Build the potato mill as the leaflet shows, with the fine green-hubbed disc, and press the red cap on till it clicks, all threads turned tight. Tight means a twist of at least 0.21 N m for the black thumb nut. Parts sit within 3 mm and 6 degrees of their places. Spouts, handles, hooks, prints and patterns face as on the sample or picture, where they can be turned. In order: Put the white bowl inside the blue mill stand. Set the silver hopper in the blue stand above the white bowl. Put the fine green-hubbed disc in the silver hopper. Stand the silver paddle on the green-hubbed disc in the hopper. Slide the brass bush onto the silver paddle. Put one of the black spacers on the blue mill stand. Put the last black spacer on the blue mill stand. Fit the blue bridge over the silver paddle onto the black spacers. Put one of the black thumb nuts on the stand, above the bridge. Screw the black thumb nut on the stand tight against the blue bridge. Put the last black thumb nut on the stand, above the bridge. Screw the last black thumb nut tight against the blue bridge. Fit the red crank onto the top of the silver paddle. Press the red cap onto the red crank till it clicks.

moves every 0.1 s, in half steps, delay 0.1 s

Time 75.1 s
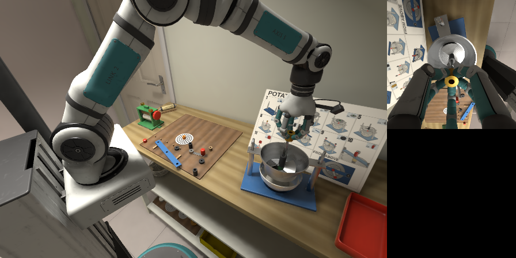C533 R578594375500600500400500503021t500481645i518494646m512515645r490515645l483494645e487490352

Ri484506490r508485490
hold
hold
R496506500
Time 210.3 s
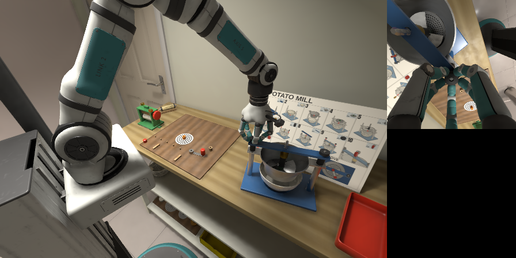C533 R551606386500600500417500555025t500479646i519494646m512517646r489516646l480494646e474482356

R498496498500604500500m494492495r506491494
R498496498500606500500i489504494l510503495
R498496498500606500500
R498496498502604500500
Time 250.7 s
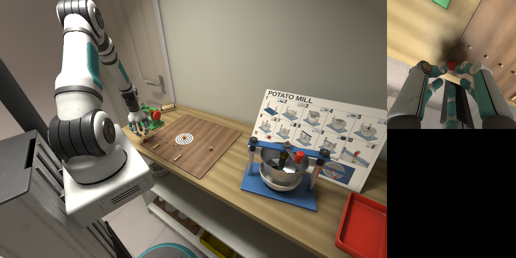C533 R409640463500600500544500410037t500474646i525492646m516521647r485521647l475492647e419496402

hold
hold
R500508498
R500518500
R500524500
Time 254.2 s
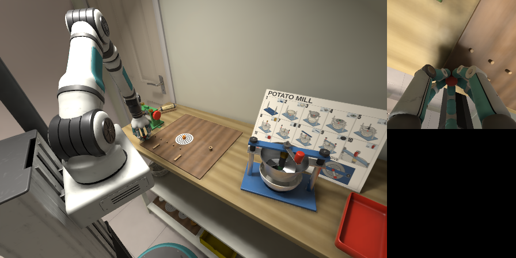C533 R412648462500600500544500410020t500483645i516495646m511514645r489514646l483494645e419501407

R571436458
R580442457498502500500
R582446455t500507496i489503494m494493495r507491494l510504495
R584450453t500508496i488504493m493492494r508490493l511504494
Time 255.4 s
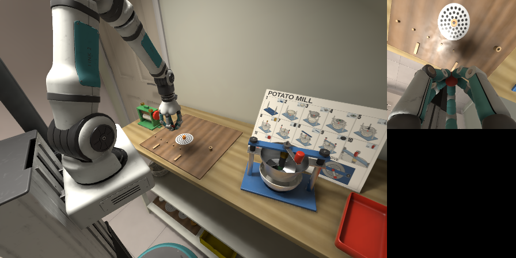C533 R466616433499600500543501410019t500483645i515495645m511514645r489514645l483495645e442476373

R588462450
R590464450
R590466450
R590468450
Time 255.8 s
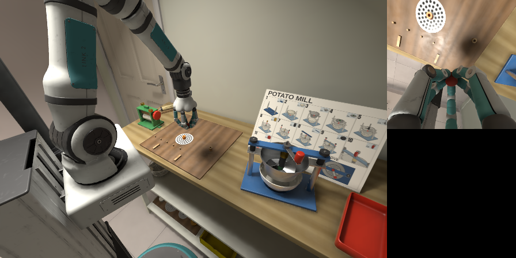C533 R486608423500600500542500409019t500483645i515495645m511514645r489514645l483495645e446473364

R588468450
R590468450
R590470450
R591470448
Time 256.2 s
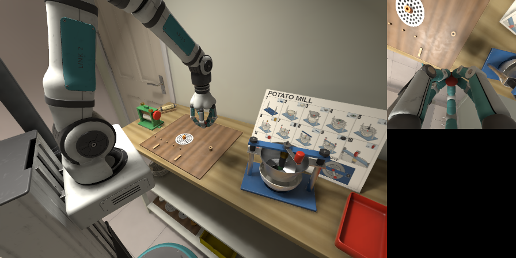C533 R506601412500600500542500409019t500483645i515495645m511514645r489514645l483495645e450472359

R591472448m492492495l512504494
R591472448500502500500t500507496i489504493m493494495r508490493l510503494
R591474448t500508496i487505493m492492495r508489493l512504494
R591476448t500505498i492503495m495496497r506492495l507503496
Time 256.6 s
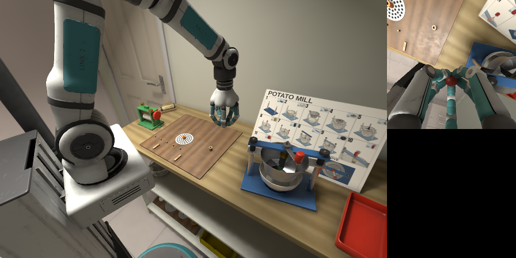C533 R527595401499600500541501409019t500483645i515495645m510514645r489514645l483495645e456474356

R591478448
R593480448i491503495m494495497l508503496
R593482448m495495497l508503496
R593484448
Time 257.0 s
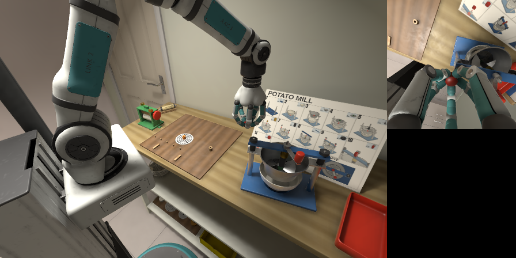C533 R547591391499600500541501409019t500483646i516495645m510515645r489515646l483495646e465477355

R591488448
R591496448
R588506450500502498500
R571520460
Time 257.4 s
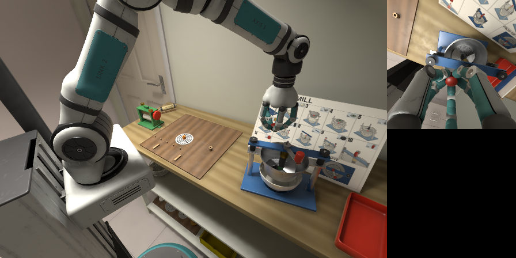C533 R568589380499600500541501409019t500483646i516495645m510515646r489515646l483495646e478484353

R548532471t500506497i490503495m494494496r507491494l509504496
R524532485t500507496i488504494m493493495r508490493l510504495
R505524495
R496510500l510504494
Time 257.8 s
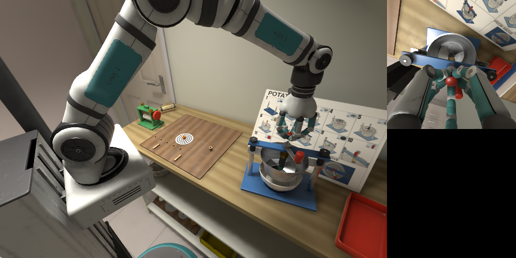C533 R578596374499600500540501408019t500484645i515495645m510515645r489515646l483495646e487491352

Rt500505498i492502496m495495497r507492495l507503496
Ri492502495
hold
hold
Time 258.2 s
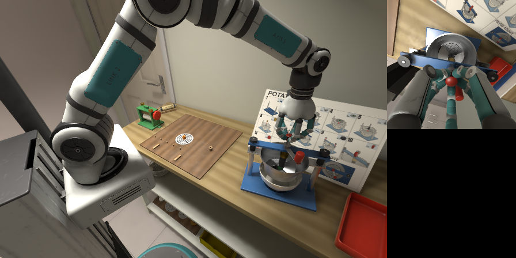C533 R577597374500600500540500408020t500483646i516495646m510515646r489515646l483495646e488491352

hold
R496500500
hold
R496498500
hold
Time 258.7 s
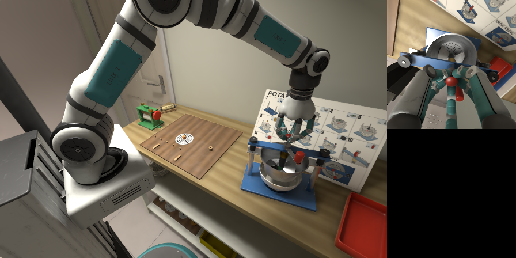C533 R577597375500600500540500408020t500483646i516495645m510515646r489515646l483495646e487491352

hold
hold
R498504498
R498510498
R498512498
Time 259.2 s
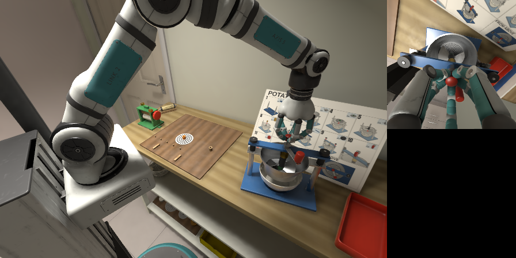C533 R577598375500600500540500408020t500483646i516495645m510515646r489515646l483495646e488491352

R498510498
R498506498
Rt499505497i492503496r507491494
hold
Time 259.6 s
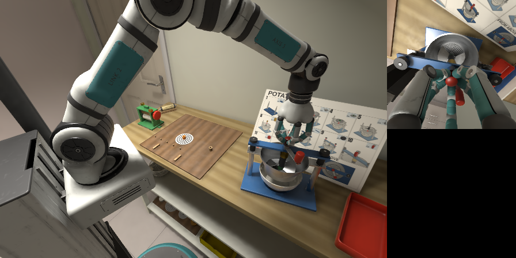C533 R577600375500600500540500408020t500483646i516495645m510515646r489515646l483495646e488492352

hold
R498502500t499511494i484505491m490489492r511485489l515506492
R498506500t499518488i474508481m484480483r517477480l525509483
R498508498t499521486i471509478m482477480r519474476l528510479
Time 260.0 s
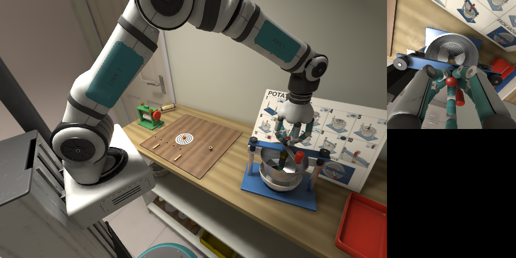C533 R577601375500600500540500408019t500484645i515495645m510515645r489515646l483495645e489492352

R498506498t499520487
R496508498t499519487m482478481l527509480
R496512498t499519487
R496516500t499519487
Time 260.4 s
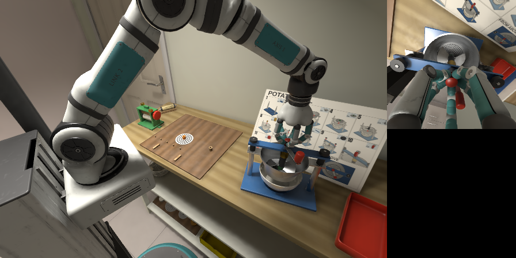C533 R577602375500600500540500408017t500485644i514496645m510514645r489514645l484495645e489493352

R496524498t499522485i469509475m480475477r521471472l530511476
R498532498t499524483i466510471m478472473r523469468l533512473
R498538498t500527480i463511466m477468467r524468466l537512467
R496544498m477469467
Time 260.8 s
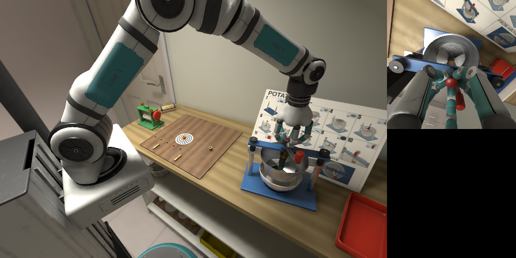C533 R577603375501600500540500408016t500486644i514497644m510513644r490514644l485495644e490493353

R496548496
Rt500526480
hold
hold
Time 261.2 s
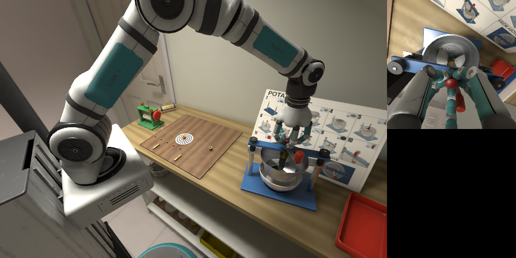C533 R577604375502600501540500409016t500486644i515498644m511512644r490514644l486493643e490494353

R496534498t500522485i468508475m479475476r520472475l530513476
R496522500t500519488i471507479m481478480r518476480l526512480
R496512500t500516490i474506483m483481483r516478483l523511484
R496502500t500515491i477505485m484483485r515480485l521510485
R496498500t500514492i478505486m486484487r514481486l520510487
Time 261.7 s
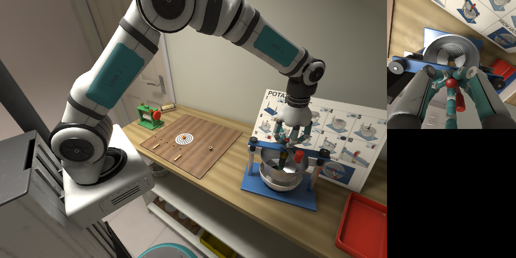C533 R577603375501600500540500409016t500485644i515497644m511512644r490514644l486493644e490494353

R496496500t500513492i479505487m487485488r513482487l519509487
R496492500t500513493i480505488r513483488l518509488
R496490500t500508496i487502493m491491494r509489493l512507493
Rt500509495i485503491m491489492r510487491l513507491
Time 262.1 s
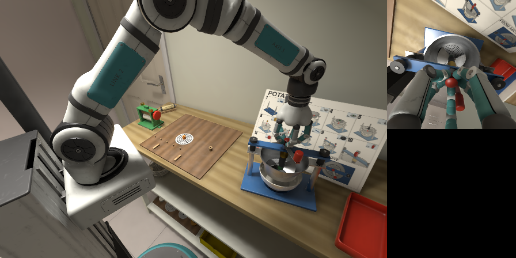C533 R577603375500600500540500408017t500485645i515497645m511512644r489514645l485492645e489493353

Rt500510494i483504490m489488491r512486490l515508490
Rt500512493i482504489m488486489r513484488l517508488
hold
Rt500511493m489486489r512484488
R498498500500496500500
R498502500500494500500t500508495i486503492m491489492r509488492l513506492
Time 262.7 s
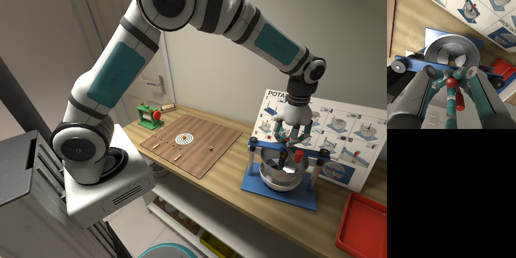C533 R577602375500600500541500409018t500485645i515497645m511513645r489514645l485493645e489493353

Rt500503499i495501498m497496498r503496498l504502498
Rt500499500i501500500m500501500r500501500l499500500
hold
Rm500501500r500501500
Rt500499500i501499500m500500499l500500499
Rt500497500i503499500m502502500r499502500l498499500
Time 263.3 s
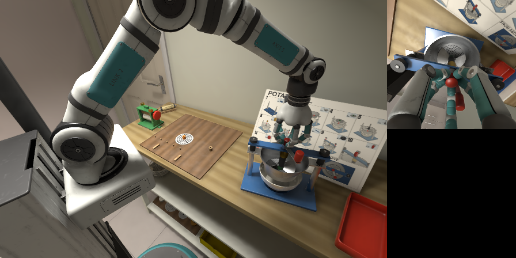C533 R577603375500600500543500410022t500483645i517497645m512515646r488516646l483492645e489493353

R496500498t500492500i508496500m504506500r496505500l493498500
Rt500492501i507496501m504507501r495507500l491499501
Ri506496501m502505501r497505500l494500501
Rt500497501r499502501
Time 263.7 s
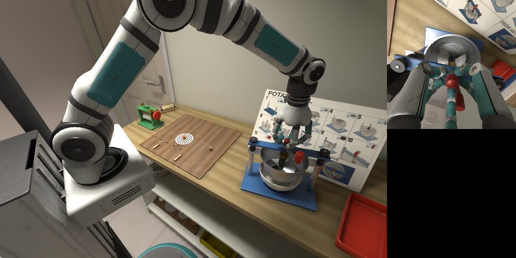C533 R577603375500600500543500410035t500475646i523494646m516520646r484521646l477491646e489493353

Rl499501501
hold
hold
R498486500
R498470500
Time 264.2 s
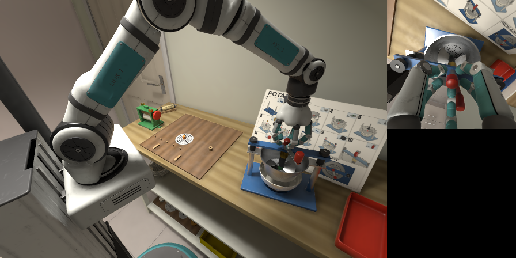C533 R577603375500600500543500410038t500474646i525492646m516521646r484522647l475492647e489493353

R498446498
R497426494t500498501i502499501m501502501r499501500l498499500
R490418479t500494501i505498501m503505501r497504500l494498500
R482422462t500491500i509497500m505507500r495507500l491497500
